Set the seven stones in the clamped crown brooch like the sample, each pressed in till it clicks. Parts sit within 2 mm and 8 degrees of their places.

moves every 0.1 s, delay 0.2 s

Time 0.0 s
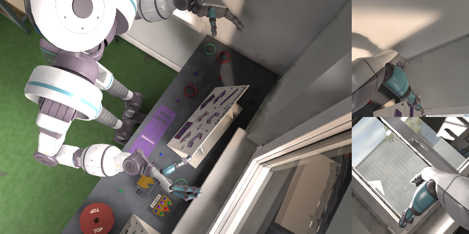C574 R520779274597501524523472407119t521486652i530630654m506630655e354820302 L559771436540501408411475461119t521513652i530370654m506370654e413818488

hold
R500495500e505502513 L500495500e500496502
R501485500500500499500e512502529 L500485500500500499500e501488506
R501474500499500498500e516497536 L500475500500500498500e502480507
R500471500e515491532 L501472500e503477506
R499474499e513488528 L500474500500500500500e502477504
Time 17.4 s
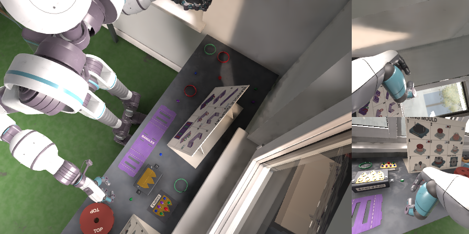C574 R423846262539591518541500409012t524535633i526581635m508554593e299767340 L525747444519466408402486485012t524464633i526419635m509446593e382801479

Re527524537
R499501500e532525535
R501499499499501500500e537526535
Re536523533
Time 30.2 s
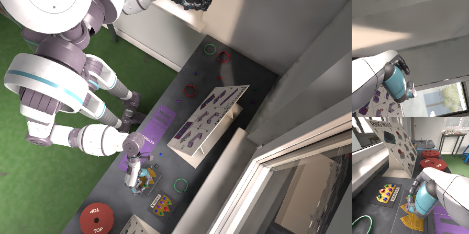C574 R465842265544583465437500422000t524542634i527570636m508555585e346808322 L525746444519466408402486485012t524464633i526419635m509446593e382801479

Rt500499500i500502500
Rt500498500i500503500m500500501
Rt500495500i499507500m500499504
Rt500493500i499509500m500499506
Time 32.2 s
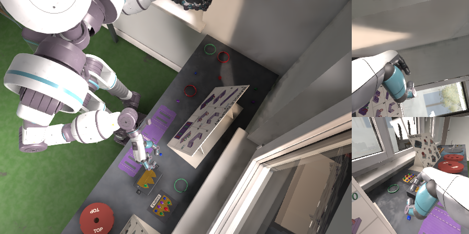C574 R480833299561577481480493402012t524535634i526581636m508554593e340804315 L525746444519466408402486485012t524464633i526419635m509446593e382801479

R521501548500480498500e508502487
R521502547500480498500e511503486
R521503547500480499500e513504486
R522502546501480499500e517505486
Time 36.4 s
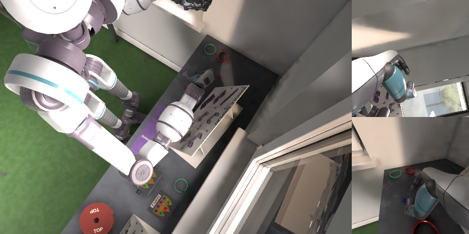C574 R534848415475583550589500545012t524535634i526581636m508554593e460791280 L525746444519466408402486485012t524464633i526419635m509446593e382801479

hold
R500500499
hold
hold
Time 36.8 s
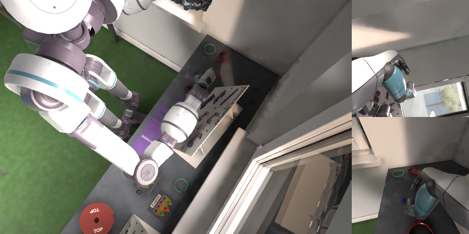C574 R535848415471583549586500551012t524535634i526581636m508554593e466786279 L525746444519466408402486485012t524464633i526419635m509446593e382801479

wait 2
R494501508
R488503516499500500500
R487508517499501500500
R491513512
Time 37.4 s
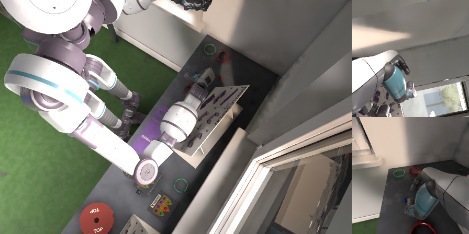C574 R532849418471583548586500551012t524535634i526581636m508554593e465788281 L525746444519466408402486485012t524464633i526419635m509446593e382801479

R495516506
R498514501
R500508499
hold
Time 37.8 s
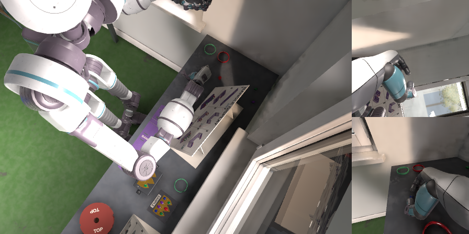C574 R530854422472583548586500550012t524535634i526581636m508554593e463792285 L525746444519466408402486485012t524464633i526419635m509446593e382801479

Rt499500500i499500499
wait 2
R500500500t499503500i500496500
R499497499t499504500
Ri501495500
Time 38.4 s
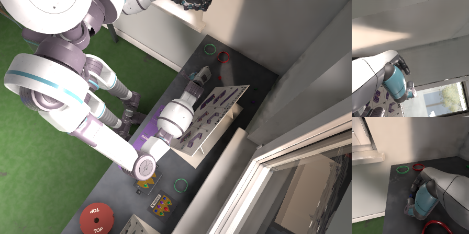C574 R530854421472583548586500550012t525535633i526581635m508554593e463792285 L525746444519466408402486485012t524464633i526419635m509446593e382801479

R500498500t500503500i501495500
Ri500495500
Rt500502500i500495500
Rt500503500i500495500
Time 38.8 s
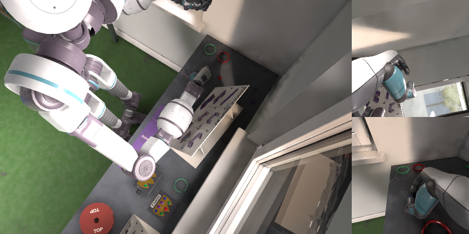C574 R529854421472583548586500550005t524539633i527576635m508554593e463792284 L525746444519466408402486485012t524464633i526419635m509446593e382801479

Rt500504500i501495500
Rt500504500i501495500
Rt500499500i500499500
Rt500501498i500498498m500500499
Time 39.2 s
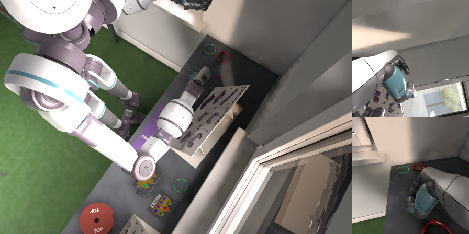C574 R529853421472583548586500550000t524542633i527570636m508554593e463792284 L525746444519466408402486485012t524464633i526419635m509446593e382801479

Rt501504498i501496497m500500496
Rt501506497i501495497
Rt501506498m500500496
Rt501506498m500500496
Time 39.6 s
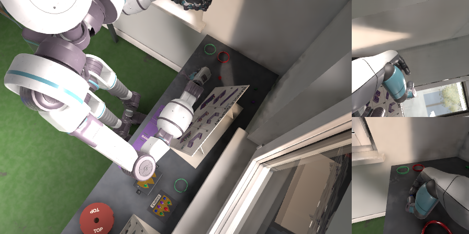C574 R529854421472583548586500550000t524542633i528569635m509555591e463792284 L525746444519466408402486485012t524464633i526419635m509446593e382801479

Rm500500496
R500499499m500500496
R500493496501500500500t501505498i501496498m500500496
R501486492503501499500t500504498m500500496e498494488
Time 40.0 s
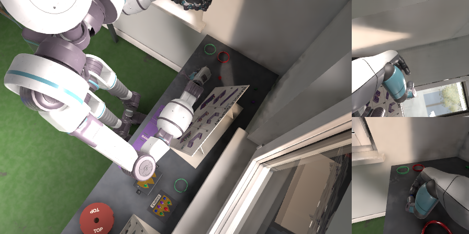C574 R529853421472583548586500550000t524542633i527569635m509555586e463792284 L525746444519466408402486485012t524464633i526419635m509446593e382801479

R501483484507503498500i500497499m500500497
R499485476512505497500
R494487472515507496500t500503499m500500501
R490485473516509495500
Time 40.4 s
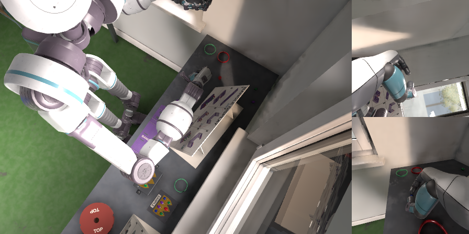C574 R530848418474581553587496549000t524542633i528569636m509555581e461790280 L525746445519466408402486485012t524464633i526419635m509446593e382801479

R483485475515511495500m500500502
R478486475513513495500t501503499m500500502
R473488474510515495500e420524493
R470489473507516496500e418520498
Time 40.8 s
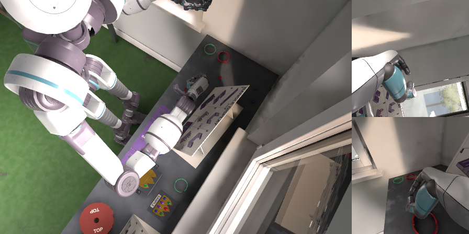C574 R526841406489568572592480533000t524542633i527569636m509555583e435796267 L525746444519466408402486485012t524464633i526419635m509446593e381801479

R470490472505515497500e420515501
R472492471503514498500m500500501e425510504
R473495471501514499500e428507509
R474495469500514500500
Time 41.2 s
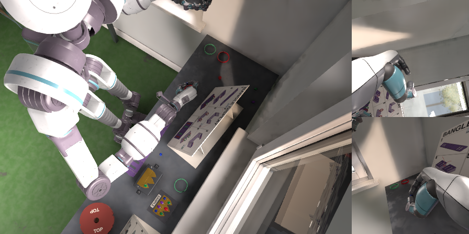C574 R516836396506562578596474513000t524542633i527569636m509555584e410801266 L524746444519466408402486485012t524464633i526419635m509446593e382801479

R473495465499514501500m500500501
R473496460498515502500
R474497455498515503500
R475498452497514503500
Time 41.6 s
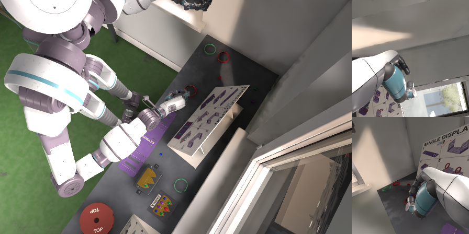C574 R506834383521562576596474494000t524542633i527569636m509555585e381803270 L525746444519466408402486485012t524464633i526419635m509446593e382801480

R477499450497513504500
R479499450497513504500
R480500449497512504500
R481500448497511505500e464475495
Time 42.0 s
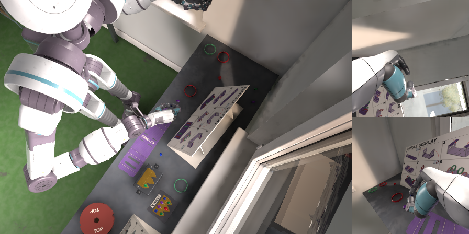C574 R495832360533566567594479474000t524542633i527569636m509554585e350794274 L525746444519466408402486485012t524464633i526419635m509446593e382801479

R483500447497510505500
R485501447497509505500
R485502447498509505500
R486502446498509505500
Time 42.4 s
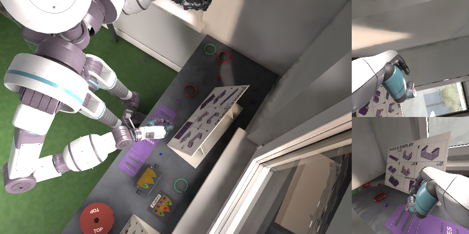C574 R488832338538571560591483462000t524542633i527569636m509555585e337783270 L525746444519466408402486485012t524464633i526419635m509446593e382801479

R487502446498508505500
R487502446497508505500e487471482
R488502446498507505500e488471482
R488503446498507505500e491471482
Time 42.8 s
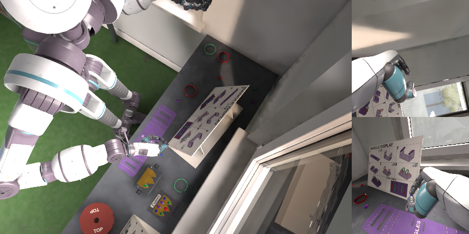C574 R483833318539574554587488453000t524542633i527569636m509555585e331775265 L525746444519466408402486485012t524464633i526419635m509446593e382801479

R489503446498507505500
R489503446498506505500
R489503445499506505500
R490504446499506505500
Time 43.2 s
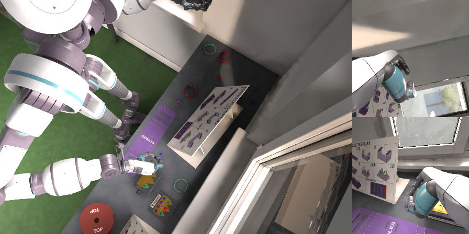C574 R477834293539578548583493444000t524542633i527569636m509555585e327758254 L525746444519466408402486485012t524464633i526419635m509446593e382801479

R490505450498505505500
R491506457498504504500
R491506467499503503500
R493506478499503503500
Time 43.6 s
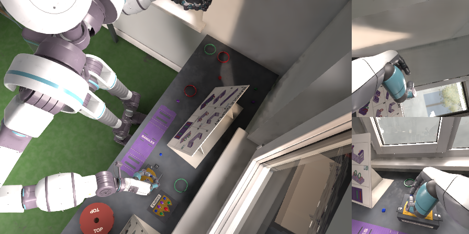C574 R473835271537582545579498438000t524542633i527569636m509555585e327747246 L525746444519466408402486485012t524464633i526419635m509446593e382801479

R496503490e501495497
hold
R500500500500500500500
hold
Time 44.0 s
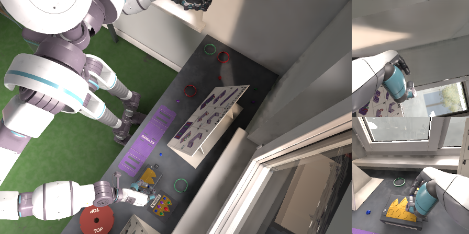C574 R470837263536583543577500436000t524542633i527569636m509555585e328743244 L525746444519466408402486485012t524464633i526419635m509446593e382801479

hold
hold
hold
R494500502
R488501505
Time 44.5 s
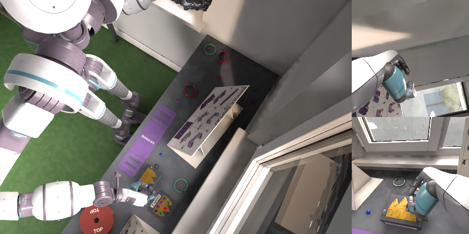C574 R470837263536583543577500436000t524542633i527569636m509555585e328743244 L525746444519466408402486485012t524464633i526419635m509446593e382801479

R483502507
R482502507
R483503507
R485504506
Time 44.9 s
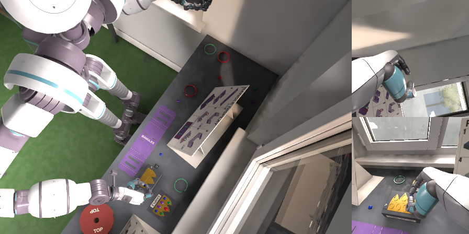C574 R465838265536583543577500436000t524542633i527569636m509555585e324742247 L525746444519466408402486485012t524464633i526419635m509446593e382801479

R490507504
R495509502
R499508501
R500506500
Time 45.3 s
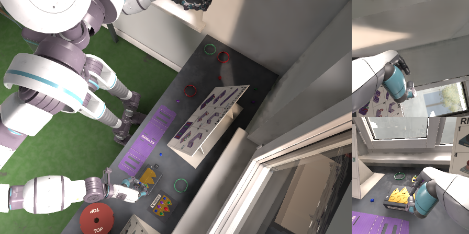C574 R460840267536583543577500436000t524542633i527569636m509555585e319743252 L525746444519466408402486485012t524464633i526419635m509446593e382801479

R500504499
Rt500502499i500498499
R500501500t500501500i500499500
Rt500499500i500501500
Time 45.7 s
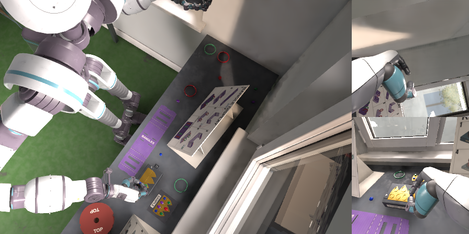C574 R460842267536583543577500436000t524542634i527569636m509555585e319744253 L525746444519466408402486485012t524464633i526419635m509446593e382801479

R500501500
Rt500499500i500502500
Rt500498500i500502500
Rt500496500i499505501
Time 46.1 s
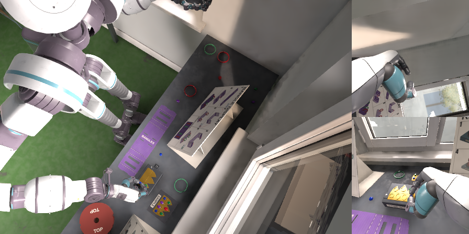C574 R459842267536583543577500436000t524541634i527569635m509555585e319744253 L525746444519466408402486485012t524464633i526419635m509446593e382801479

Rt500494499i498511500m500500502
Rt500494500i498514500m500500505
Rt500497500i498513500m500500503
Ri498511501m500500505
